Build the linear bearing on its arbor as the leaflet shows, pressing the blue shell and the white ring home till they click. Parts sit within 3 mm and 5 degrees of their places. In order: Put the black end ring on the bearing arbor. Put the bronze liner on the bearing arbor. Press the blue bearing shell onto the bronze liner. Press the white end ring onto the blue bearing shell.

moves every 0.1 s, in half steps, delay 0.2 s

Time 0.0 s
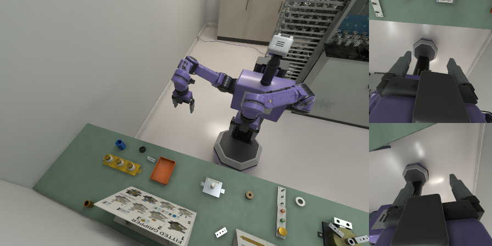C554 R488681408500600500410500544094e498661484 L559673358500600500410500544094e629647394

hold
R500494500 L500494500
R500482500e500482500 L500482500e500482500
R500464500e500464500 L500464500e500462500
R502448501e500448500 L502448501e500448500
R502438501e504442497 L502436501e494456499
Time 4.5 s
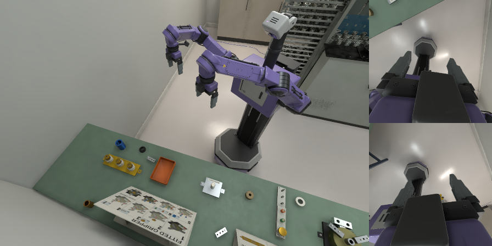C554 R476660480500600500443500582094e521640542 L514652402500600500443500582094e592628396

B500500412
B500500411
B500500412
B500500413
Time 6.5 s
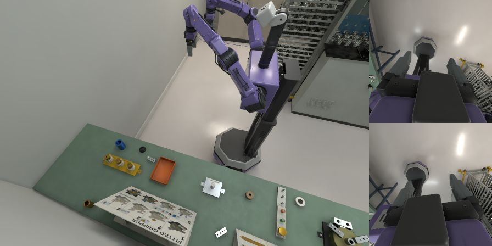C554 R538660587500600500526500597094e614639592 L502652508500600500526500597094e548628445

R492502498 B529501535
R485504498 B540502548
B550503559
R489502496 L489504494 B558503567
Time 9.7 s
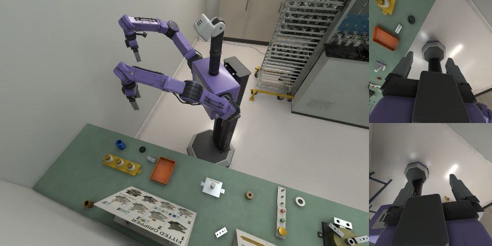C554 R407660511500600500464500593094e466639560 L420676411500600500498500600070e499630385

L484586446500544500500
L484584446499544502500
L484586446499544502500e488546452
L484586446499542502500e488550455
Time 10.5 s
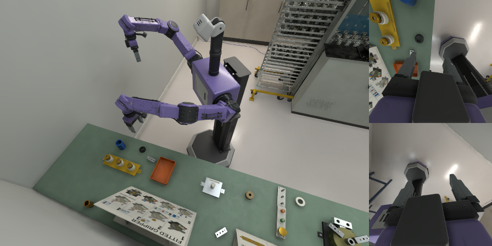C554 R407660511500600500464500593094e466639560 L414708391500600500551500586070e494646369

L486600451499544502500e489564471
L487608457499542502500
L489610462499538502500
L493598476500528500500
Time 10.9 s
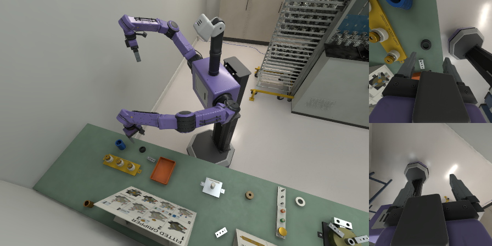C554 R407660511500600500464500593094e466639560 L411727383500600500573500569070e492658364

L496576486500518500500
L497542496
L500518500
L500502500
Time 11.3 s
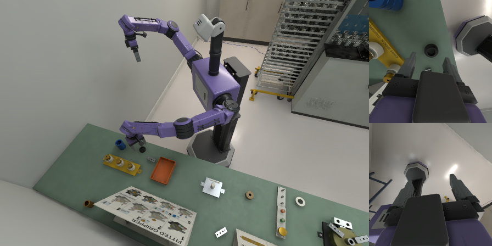C554 R407660511500600500464500593094e466639560 L410742379501600500582499558070e490666363

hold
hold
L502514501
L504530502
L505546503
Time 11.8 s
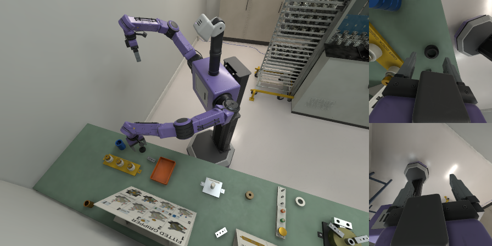C554 R407660511500600500464500593094e466639560 L410742379500600500582500558070e490666363

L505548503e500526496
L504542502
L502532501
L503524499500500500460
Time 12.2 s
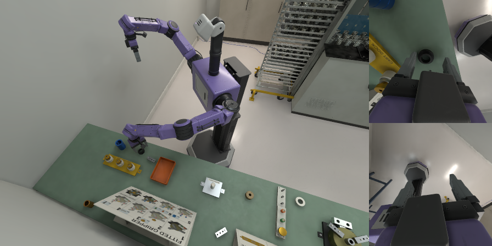C554 R407660511500600500464500593094e466639560 L411750380500600500581500558070e489670363

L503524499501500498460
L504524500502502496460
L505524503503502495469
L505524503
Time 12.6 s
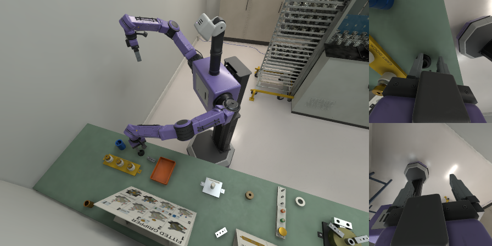C554 R408659511500600500464500593094e466639560 L411750379498600498581503558030e489670363

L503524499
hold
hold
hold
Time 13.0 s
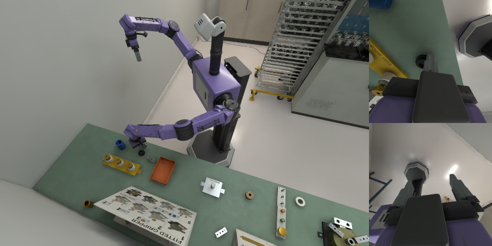C554 R408659511500600500464500593094e466639560 L411750380499600499582502558000e489670363

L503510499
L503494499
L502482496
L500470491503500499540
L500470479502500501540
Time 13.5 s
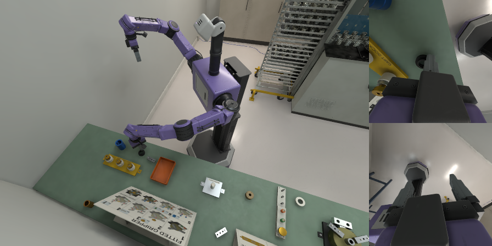C554 R407660511500600500464500593094e466639560 L411750380500600499582500557000e489669363

L500478470500500500540
L498488467500498500530
L498496474
L498500483
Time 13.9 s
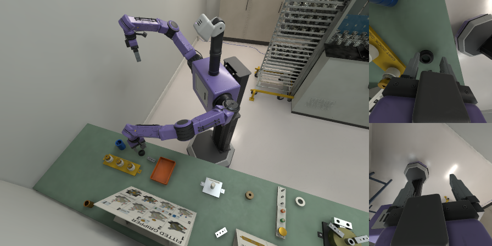C554 R407659511500600500464500593094e466639560 L411745376500600500582500557069e490668362

hold
hold
hold
hold
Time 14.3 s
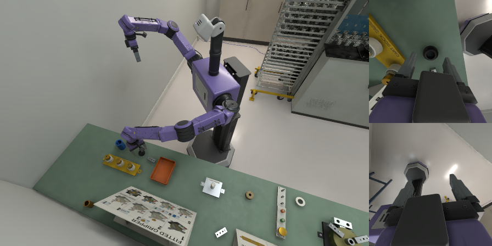C554 R407660511500600500464500593094e466639560 L411745373500600500581500558070e491668361

L499520502
L501538503
L501548503
L501538503
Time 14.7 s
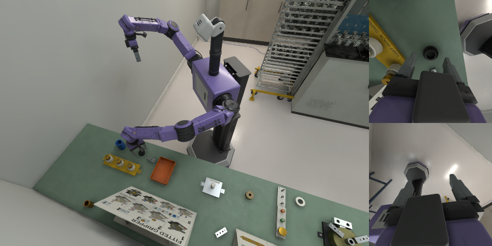C554 R407660511500600500464500593094e466639560 L411746373500600500581500558070e490669362

L500522500
hold
hold
L500500500500500500460
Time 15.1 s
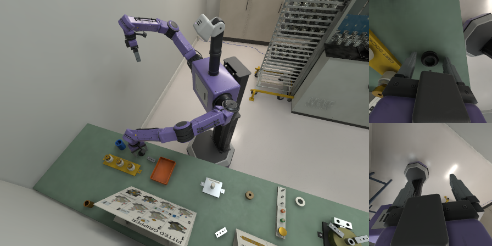C554 R407660511500600500464500593094e466639560 L411753374500600500581500558070e489672362

L500500500500500500460
L500500500500502500460
L500500500500502500490
L500500500500500500490
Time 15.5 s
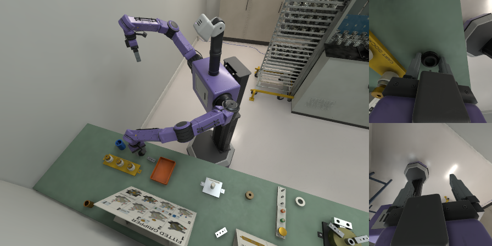C554 R407660511500600500464500593094e466639560 L411753374500600500581500558044e489672362

L500500500500500500490
hold
L502500501500500500500
Le503506495
hold
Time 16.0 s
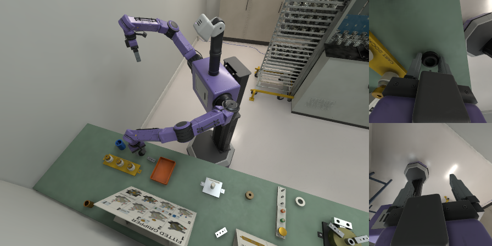C554 R407660511500600500464500593094e466639560 L411753374500600500582500557044e489672362

hold
hold
L498476499
L500450500
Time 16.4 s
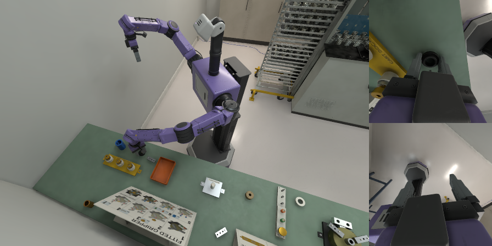C554 R407660511500600500464500593094e466639560 L411753374500600500582500558044e490672362

L504414497500494500500
L516394495500488500500
L539388487500484500500e544430465
L567402478501482498500e566432447
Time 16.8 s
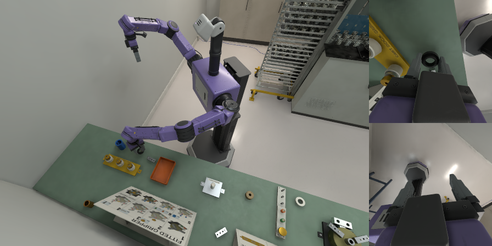C554 R407660511500600500464500593094e466639560 L411740373500600500580501560044e492665360

L594436465501478498500e585442433
L614468458501476498500e600454427
L624492454501476498500e609470427
L626498453502476496500e612482434
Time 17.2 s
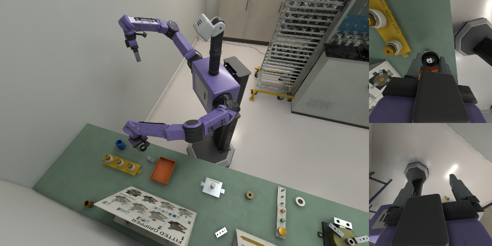C554 R407660511500600500464500593094e466639560 L426727368499600499571501570044e506653349

L625500448502474496500e614492442
L624500445500474496500e619504447
L621502439499474497500
L616502434499474497500
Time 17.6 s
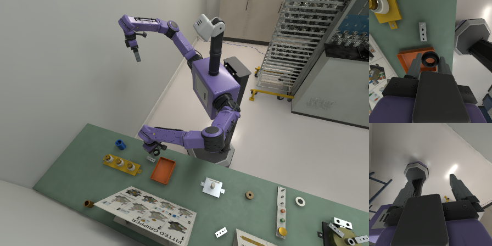C554 R407660511500600500464500593094e466639560 L448726358499600500560501580044e527651337

L613502428501474498500
L609500423501474498500
L605500416501474498500
L601502412499474497500
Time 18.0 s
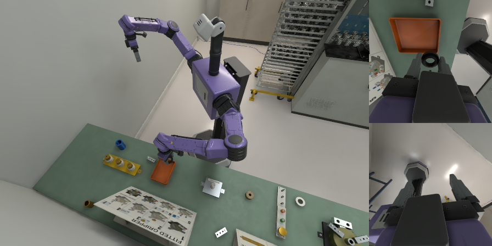C554 R407660511500600500464500593094e466639560 L468726345499600500546500589044e551658330

L599504411499474497500
L599504411499474497500
L603502417499474497500e579632527
L608502425500476496500e568616538
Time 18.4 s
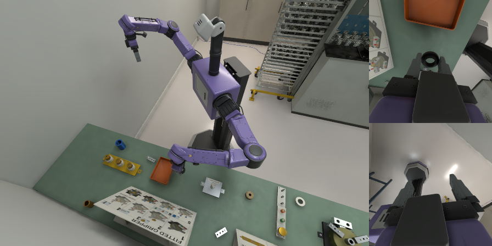C554 R407660511500600500464500593094e466639560 L486726329498600500531500595044e571679330

L618502439498476495500
L625502455497478496500
L630504476497478496500e582550563
L627508493499480497500e588524569
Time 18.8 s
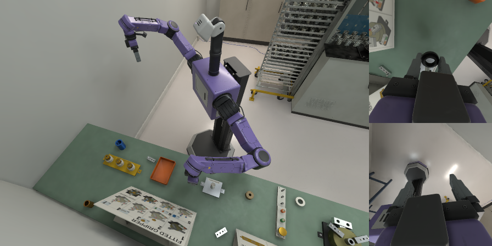C554 R407660511500600500464500593094e466639560 L506726317498600500516500599044e584699338

L605516503500486496500e578504561
L577522506e557500550
L541518504
L516510500501498498500
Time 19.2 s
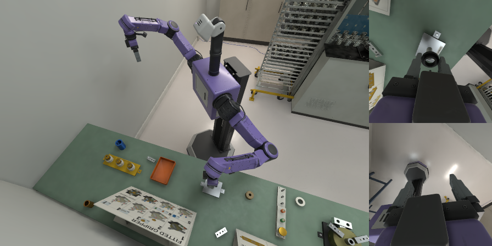C554 R407659511500600500464500593094e466639560 L526729317499600500507500600044e598703349

hold
hold
L502500501
L500502500
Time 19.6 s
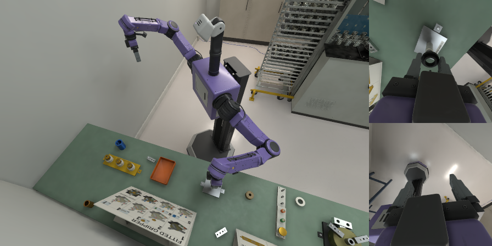C554 R407660511500600500464500593094e466639560 L528730317500600500506500600044e599703351

L495510497
L488522493
L489528494
L493530496
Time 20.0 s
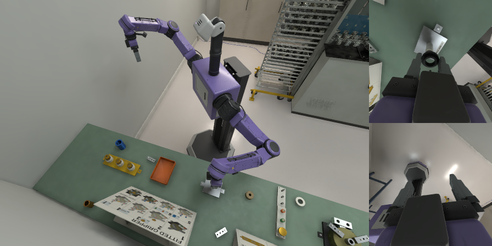C554 R407660511500600500464500593094e466639560 L527732316500600500506500600044e599704351

L498526499
L500528500
L502536501
L500548500e497536519
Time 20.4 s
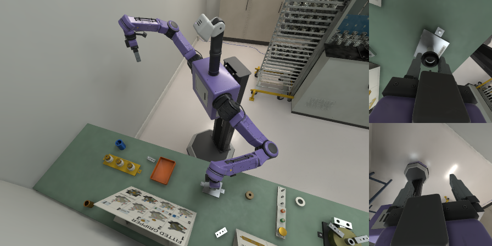C554 R407660511500600500464500593094e466639560 L526737316500600500506500600044e598706352

L500556500
L500554500
L500542500e502514513
L502528501e505500507
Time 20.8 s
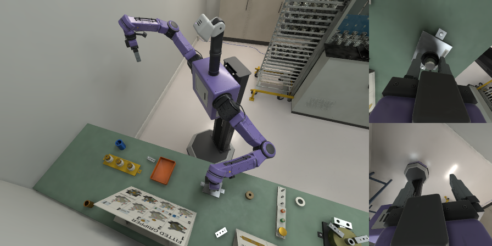C554 R407660511500600500464500593094e466639560 L526746316500600500506500600044e597713355

L500514500e506494501
hold
hold
hold
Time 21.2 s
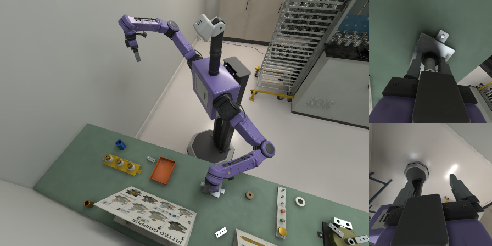C554 R407660511500600500464500593094e466639560 L526750316500600500506500600044e598713356

L501502498500500500518
L501500498
L501480498
L500452500
L502418501500498500500
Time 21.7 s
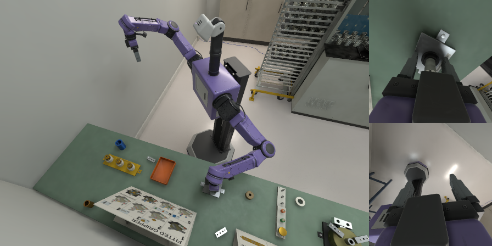C554 R407660511500600500464500593094e466639560 L526750316500600500506500600062e598712355

L502398501500492500496e503440470
L499396502500480500500e501438469
L497408501500468500500
L500422500501458498500
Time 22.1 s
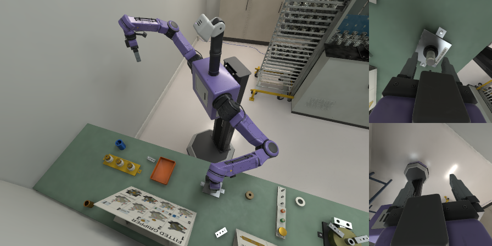C554 R407660511500600500464500593094e466639560 L527735316500600500503500600058e599702351

L500428500501456498500
L500428500500456500500
L499428502500458500500
L500430500502462501500
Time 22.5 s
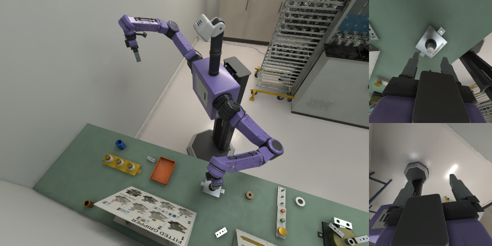C554 R407660511500600500464500593094e466639560 L527721316500600500478500598058e599692347

L500440500502470501500
L498460499
hold
L500496500
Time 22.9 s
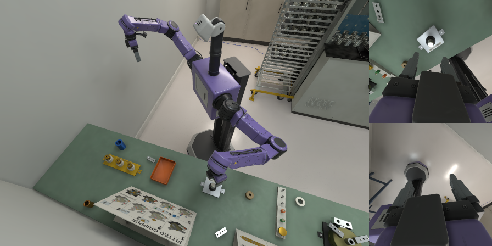C554 R407660511500600500464500593094e466639560 L526709316499600500457500590058e599685345

hold
hold
B503500497
B511500490
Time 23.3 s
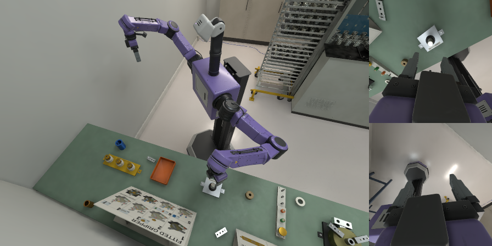C554 R407660511500600500464500593094e466639560 L526707316500600500456500590058e599684345

B522500477
L492502498 B534499459
R489504499 B545497443
R491506504 L488500500 B555496433
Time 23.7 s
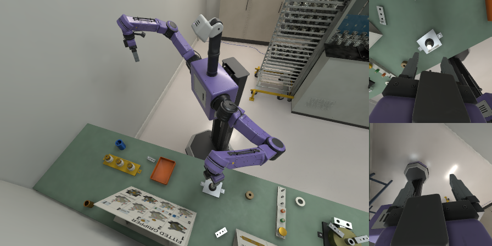C554 R402659512499600500467500594094e461639559 L516707313499600500459499591058e588684341

R494504506 B562494429
B567493425
R499500502 L496500503 B569493425
B570493428
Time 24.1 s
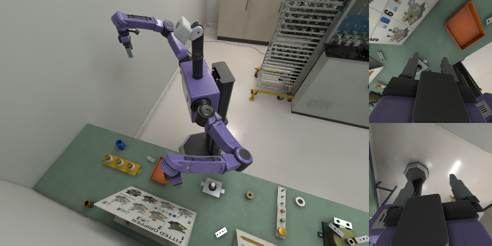C554 R390659530500600500485500599094e457639566 L464707314499600500476500597058e541684327

B569493431
B565493436
L504498502 B558494445
B550495455
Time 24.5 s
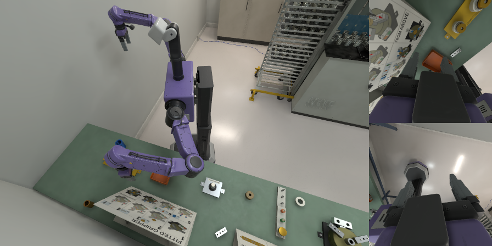C554 R379660552500600500505500600094e453639574 L408708326500600500496500600058e487684323

B540496467
R506496497 B529497478
L506498497 B516497490
R503496495 L507498495
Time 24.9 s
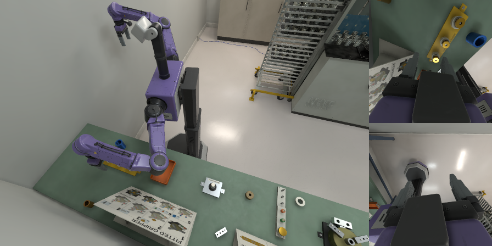C554 R373660567500600500517500599094e450639579 L377708338500600500508500600058e454684326

hold
R506496497
L502500501
hold
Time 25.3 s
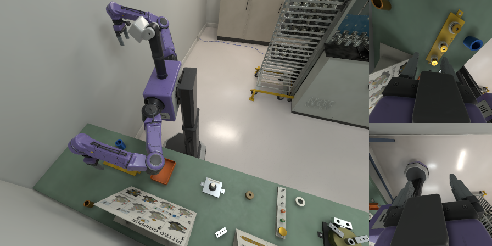C554 R373659566500600500516500599094e447639579 L377707337500600500508500600058e454684326

hold
hold
hold
hold
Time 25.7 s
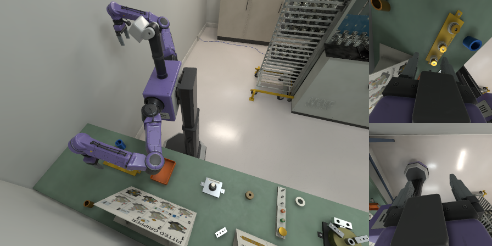C554 R373660567500600500517500599094e448639579 L376707338500600500508500600058e453684326

hold
hold
L491508484500492500500 B500500500
L480514466500482500500
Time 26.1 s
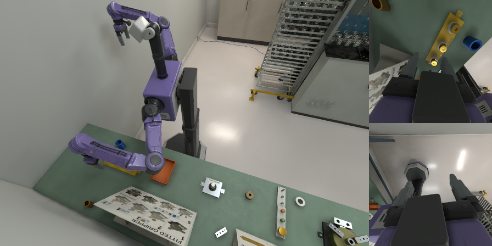C554 R373660567500600500517500599094e448639579 L376707338500600500508500600058e453684326

L470522447500470500500
L465526440500462500500
L463528439500458500500
L465526440500458500500
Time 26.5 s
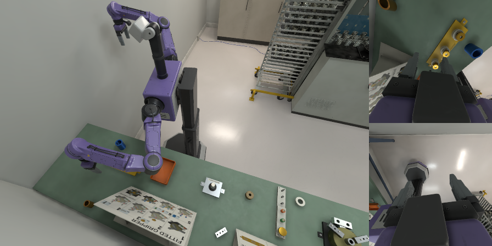C554 R373660567500600500517500599094e448639579 L371711330500600501493499600058e450684326

L466526442499460502500
L466524442499458502500
L467524443499458502500
L467524443497458501500
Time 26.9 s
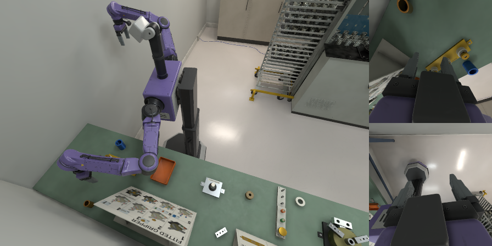C554 R373660567500600500517500599094e448639579 L365716320500600501467499594058e445684325

L467526443497458501500
L466526445497458501500
L467528443500458500500
L466530442499458502500
